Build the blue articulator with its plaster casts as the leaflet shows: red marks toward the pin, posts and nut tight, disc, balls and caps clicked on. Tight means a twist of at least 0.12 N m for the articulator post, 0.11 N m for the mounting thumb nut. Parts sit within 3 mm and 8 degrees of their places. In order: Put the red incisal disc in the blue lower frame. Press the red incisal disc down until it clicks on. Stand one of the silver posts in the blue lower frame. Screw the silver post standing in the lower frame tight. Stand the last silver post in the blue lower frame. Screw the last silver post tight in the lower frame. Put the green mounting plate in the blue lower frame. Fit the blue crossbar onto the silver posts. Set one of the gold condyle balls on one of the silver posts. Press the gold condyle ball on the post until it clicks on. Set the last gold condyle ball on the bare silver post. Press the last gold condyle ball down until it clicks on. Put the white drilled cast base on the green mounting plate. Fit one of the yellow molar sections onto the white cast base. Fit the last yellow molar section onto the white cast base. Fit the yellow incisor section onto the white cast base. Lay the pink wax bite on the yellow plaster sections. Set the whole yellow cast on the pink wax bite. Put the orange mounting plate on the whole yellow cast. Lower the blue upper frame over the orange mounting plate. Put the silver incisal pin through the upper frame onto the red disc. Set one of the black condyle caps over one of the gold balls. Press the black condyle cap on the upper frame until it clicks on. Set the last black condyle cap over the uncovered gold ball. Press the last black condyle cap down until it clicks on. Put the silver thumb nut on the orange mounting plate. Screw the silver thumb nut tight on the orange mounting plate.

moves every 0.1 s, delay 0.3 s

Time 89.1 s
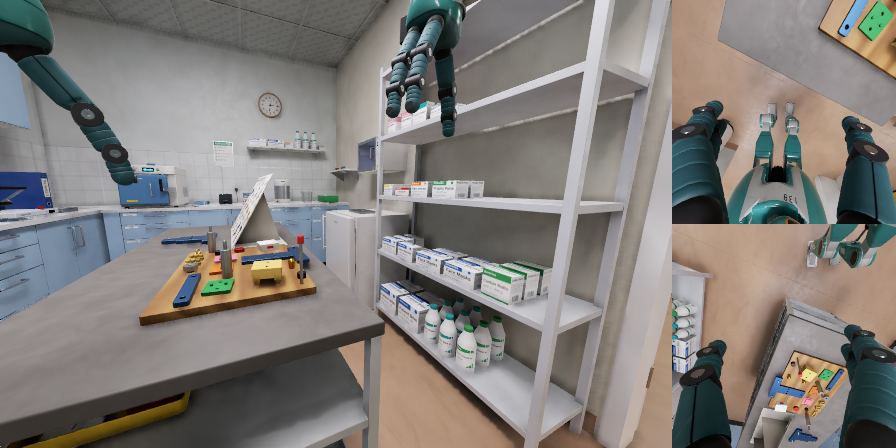C509 R531477329500600500429500430126t500425646i512574647m488574647e599442311 L433496293499600500571501571126t500575645i512426647m488426647e409450224 E454509

B515537478
B516538478
B516538477
B516538477
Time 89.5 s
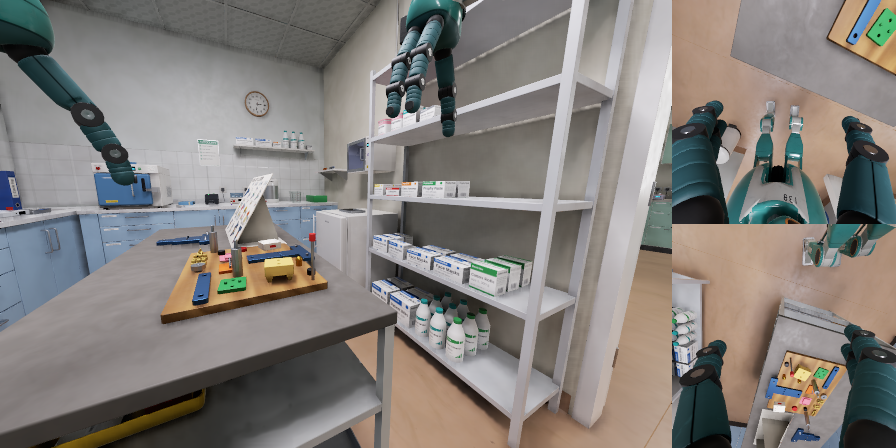C509 R532474329500600500429500430126t500425646i512574647m488574647e601439311 L434492293499600500571501571126t500575645i512426647m488426647e410447224 E454509

B516539477
B516540477
B516540477
B516540476
